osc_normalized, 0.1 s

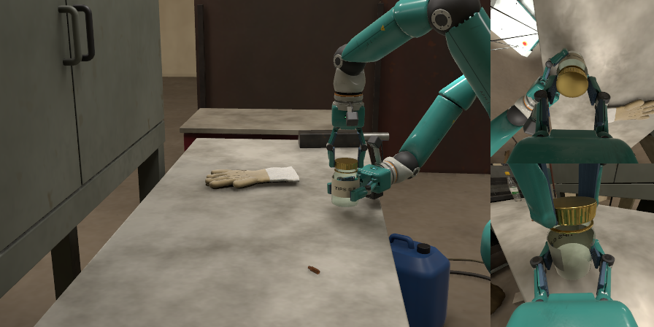R 462 311 56, -2 100 -8, 100 2 0, 61. L 462 304 128, 0 0 -100, 69 73 0, 52. Camera -503 1338 524, 76 -58 -27, -61 -79 -1

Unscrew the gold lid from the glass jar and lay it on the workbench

[0.000, 0.000, 0.000, 0.000, 0.000, 0.000, -0.08, -0.001, -0.003, 0.002, 0.009, 0.002, 0.164, 0.11]
